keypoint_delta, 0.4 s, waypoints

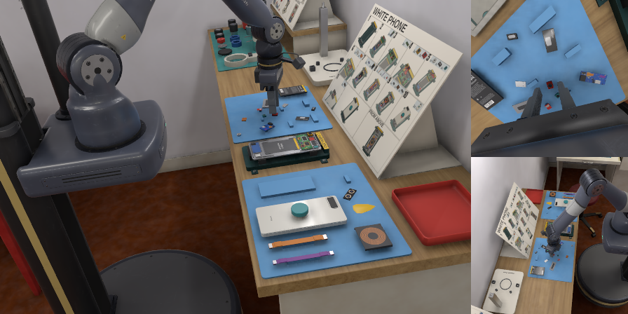R 46 559 1136, 0 100 0, -24 0 -97, 34. Base. Camera 593, -6 53 84, 99 12 0

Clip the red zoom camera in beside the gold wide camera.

R500502499501500501501501501 B500500500
